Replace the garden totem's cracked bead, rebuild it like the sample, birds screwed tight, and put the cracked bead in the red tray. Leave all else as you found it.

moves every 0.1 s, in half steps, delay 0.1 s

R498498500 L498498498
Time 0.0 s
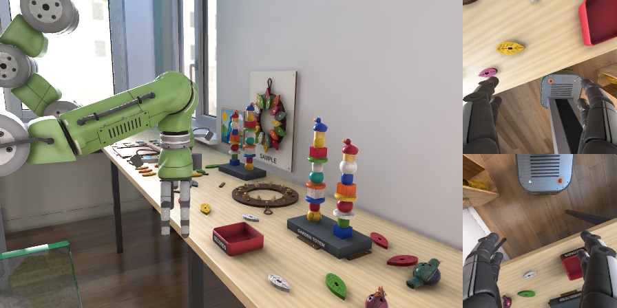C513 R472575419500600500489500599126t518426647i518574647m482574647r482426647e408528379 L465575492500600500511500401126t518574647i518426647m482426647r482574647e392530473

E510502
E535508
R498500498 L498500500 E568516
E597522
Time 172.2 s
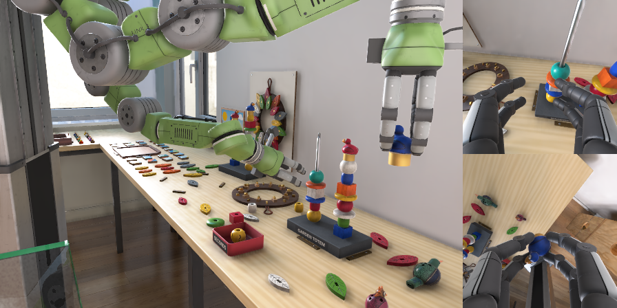C513 R557523362500600500458500409017t519485644i518518645m482512644r482483645e487480388 L538571483569550553561500421045t518530647i518469647m482469646r482531646e432530494

L441548566500488500500t500499500i500501500m500502500r500498500
L445546567500488500500t500497499i500504499m500504499r500496499
L448548569502488501500t500501501i500498501m500499501r500501501
L452548571503490499500i500499500
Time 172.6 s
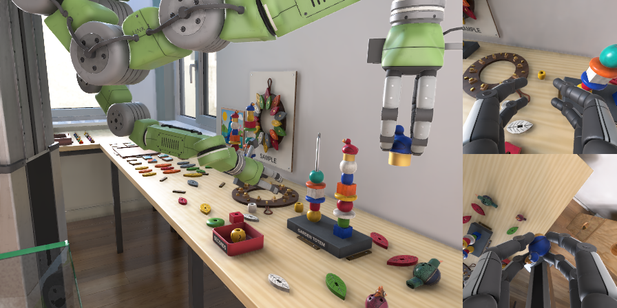C513 R558523362500600500458500409017t519485644i518518645m482512644r482483645e487480388 L526582498564550558568500426039t518528646i518473646m482472646r482528646e422534502

L458548573501490498500
L467544570500492500500i500499500
L479534553500494500500
L486522534
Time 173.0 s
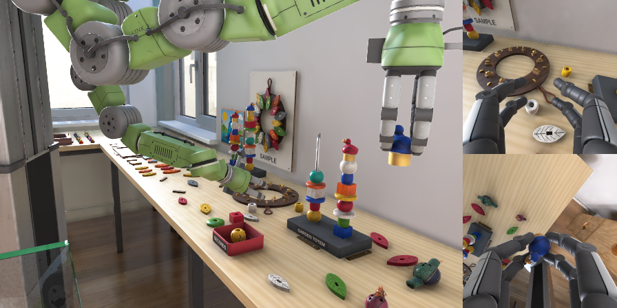C513 R557523363500600500458500409017t519485644i518518645m482512644r482483645e487481388 L519592512560550562572500430042t518529647i518471647m482471647r482529647e415536507

L493510517
L496502507
Rt500507497i500484494m500493497r500514494
hold
L497502501
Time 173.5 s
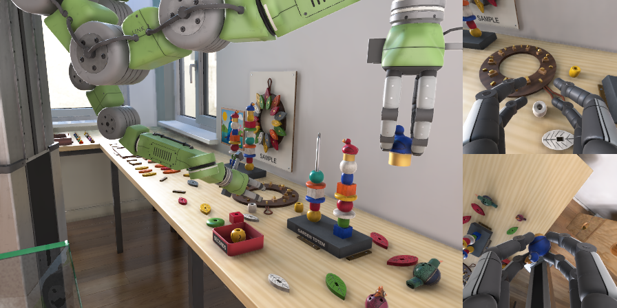C513 R558523362500600500458500409017t519485644i518518645m482512644r482483645e487481388 L518593515560550562572500431042t518529647i518471647m482471647r482529647e415537507

L499518502
L499534502
L499536502
L497530501t500496500i500503500m500503500r500497500
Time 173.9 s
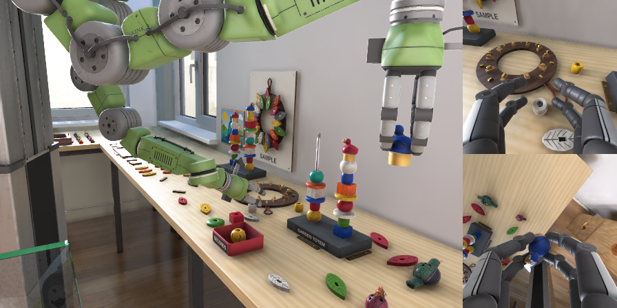C513 R558523362500600500458500409017t519485644i518518645m482512644r482483645e487481388 L518598515560550563572500431042t518529647i518471647m482471647r482529647e416538507

L497520501t500490500i500508500m500509500r500491500
L497510501t500487500i500512500m500513500r500487500
Lt500494500i500512500m500512500r500489500
Lt500494500i500505500m500506500r500494500
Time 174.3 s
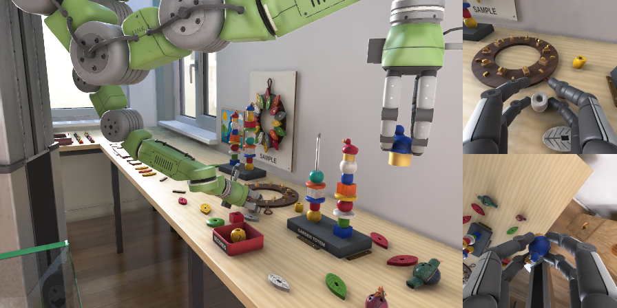C513 R558523362500600500458500409017t519485644i518518645m482512644r482483645e487481388 L518602514560550563572500431020t518517647i518481647m482480648r482520648e417539506

Lt500498499m500504498r500496498
Lt500494498i500504498m500509496r500491496
L499496502t500492497i500510496m500514495r500486495
L499482502t500492497i500511495m500516494r500484494
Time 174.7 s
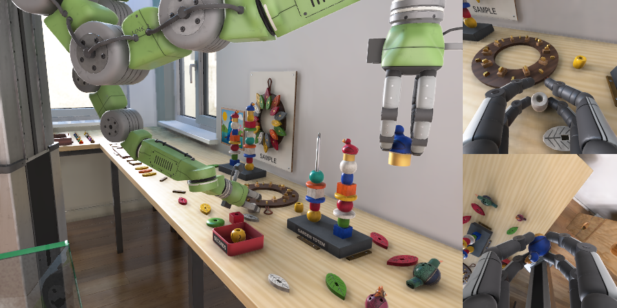C513 R558523362500600500458500409017t519485644i518518645m482512644r482483645e487481388 L518602514560550562572500431012t518513646i518485646m482480647r482520647e417539506

L499464502i500508497
L501438498
L506416492500502500500i500501500
L515406481500506500500
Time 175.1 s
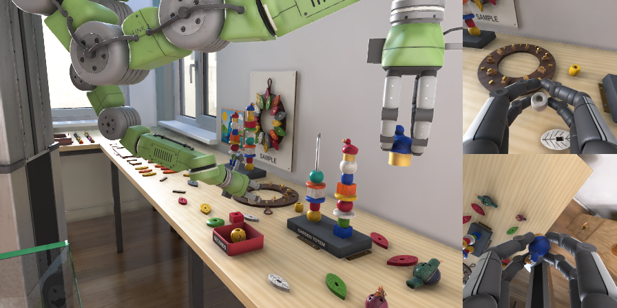C513 R558523362500600500458500409017t519485644i518518645m482512644r482483645e487481388 L519592514560550562572500430000t518507644i518493643m482480647r482519647e415537507

L525406474500506500500
L532408466500506500500
L535410463500506500500
L536410461500506500500
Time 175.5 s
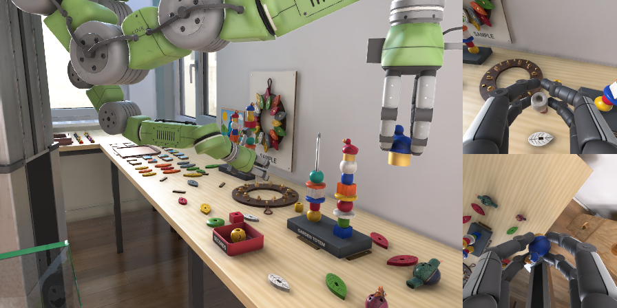C513 R558523362500600500458500409017t519485644i518518645m482512644r482483645e487481388 L526569506564550558568500426000t518507644i518493643m482480647r482519647e418532506

L534410460501506498500
L534410460501508498500r500485495
L534412460500508500500
L534412460500506500500
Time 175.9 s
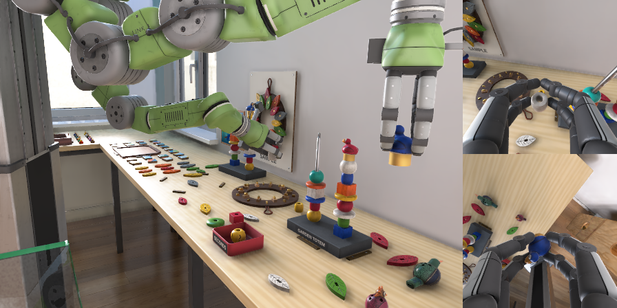C513 R558523362500600500458500409017t519485644i518518645m482512644r482483645e487481388 L533552498567550556564500423000t518507644i518493643m482480647r482519647e423528502

L536410461498506499500
L537412463498508499500
L540416462500508500500
L554426464500506500500
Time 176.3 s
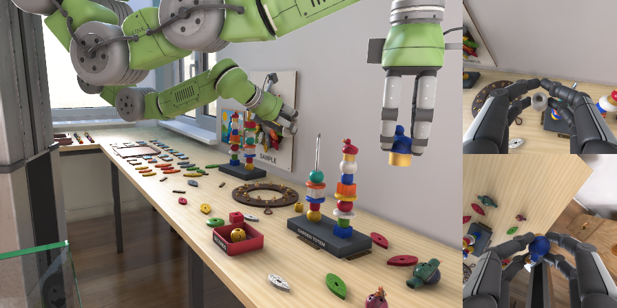C513 R558523362500600500458500409017t519485644i518518645m482512644r482483645e487481388 L543531488570550552559500420000t518507644i518493643m482480647r482519647e436520494

L567442466500506500500
L574478473
L570514482498504499500
L542534492
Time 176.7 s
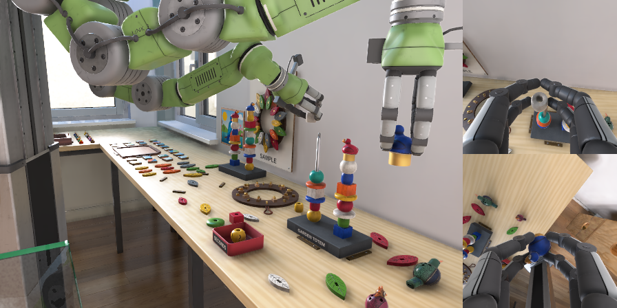C513 R558523362500600500458500409017t519485644i518518645m482512644r482483645e487481388 L559525481571550550557501418000t518507644i518493643m482480647r482519647e449513487

L510538500
L495534504
L495524504
L496512502
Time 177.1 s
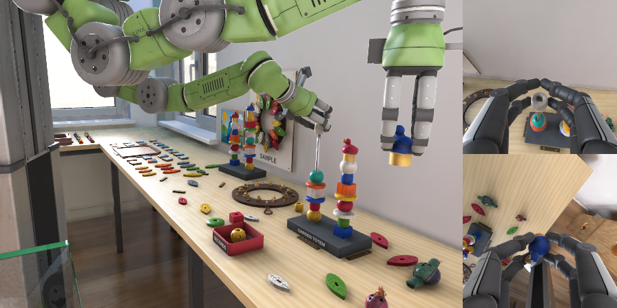C513 R558523362500600500458500409017t519485644i518518645m482512644r482483645e487481388 L561532481571550549557500418000t518507644i518493643m482480647r482519647e450515487

hold
hold
hold
hold
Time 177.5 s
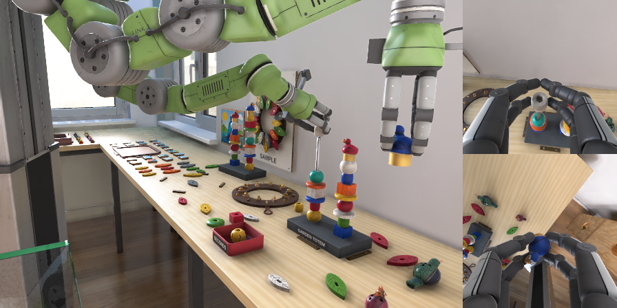C513 R558523362500600500458500409017t519485644i518518645m482512644r482483645e487481388 L561533480571550549557500418000t518507644i518493643m482480647r482519647e450515487

hold
L496516502
L498540503
L498566503
L497582501
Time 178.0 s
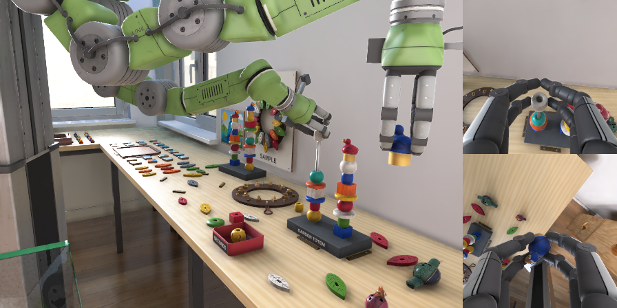C513 R557523362500600500458500409017t519485644i518518645m482512644r482483645e487481388 L561539481571550549557500418000t518507644i518493643m482480647r482519647e449518488

L497580501
L496564502t500500499
Ri501483493m501494498r501515494 L496544502t500505501i500495501m500510496r500491497
L496526502t500514503i500485503m500499499r500502499
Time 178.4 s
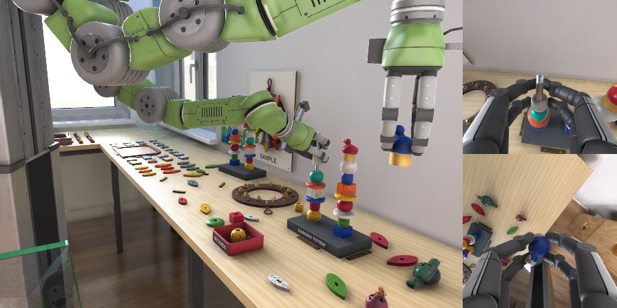C513 R558523362500600500458500409017t519485644i518518645m482512644r482483645e487481388 L561554481571550549557500418000t518507644i518493643m482480647r482519647e448522488

L496510502t500520503i500479504m500492500r500509500
Lt500516502i500483503m500491500r500510500
Li500490501m500492500
Lm500496500r500504500
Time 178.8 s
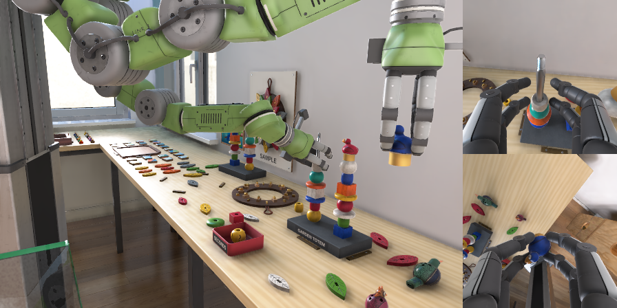C513 R558523362500600500458500409017t519485644i518518645m482512644r482483645e487481388 L561558481571550549557500418038t518527647i518474647m482473647r482527647e448523488

L496498499r500501500
L484496492
L466494482
L444498476
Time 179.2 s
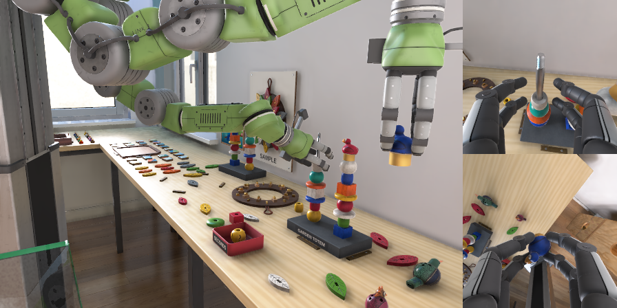C513 R558523362500600500458500409017t519485644i518518645m482512644r482483645e487481388 L560558480571550549557500417042t518529647i518471646m482471647r482530647e448523488

L423504475t500503500i500497500m500498500r500502500
L413522489500498500500t500508500i500492500m500492500r500508500
L411540507t500512500i500488500m500488500r500511500
L413550518
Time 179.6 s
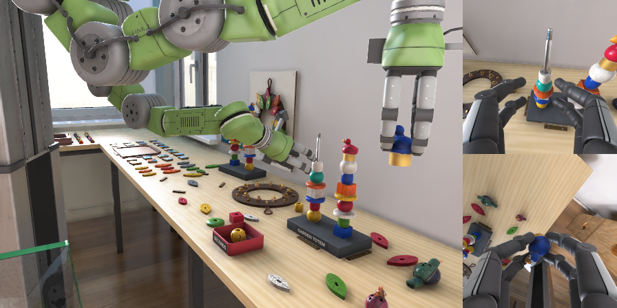C513 R557523362500600500458500409017t519485644i518518645m482512644r482483645e487480388 L542561475571550549557500418052t518534647i518467646m482467647r482534647e433528492

L414554524
L416554525500496500500
L416554525
L416554525r500501500
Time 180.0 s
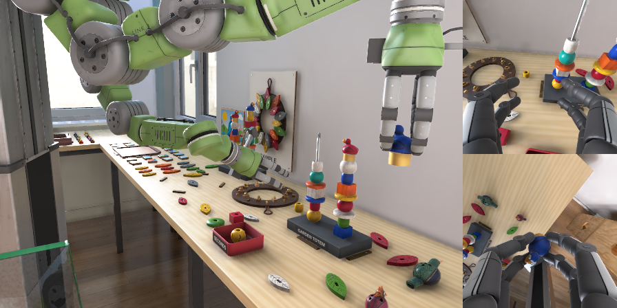C513 R558523363500600500458500409017t519485644i518518645m482512644r482483645e487480388 L526571479571550549557500418066t518541647i518459646m482459647r482540647e423532499

L417554523
L417554523502498501500
L416552525
L419550523500498500500
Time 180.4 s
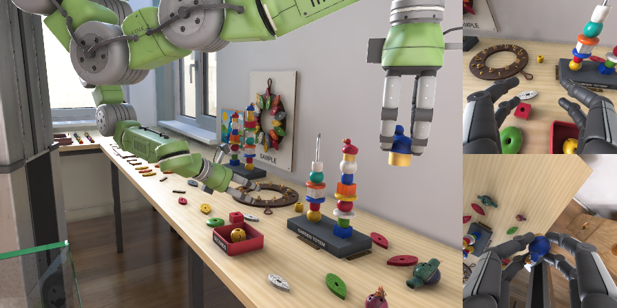C513 R557523362500600500458500409017t519485644i518518645m482512644r482483645e487480388 L505585485570550550558500419066t518541647i518459646m482459647r482541647e410535510

L428546521
L444536518500498500500
L463524511
L482512505
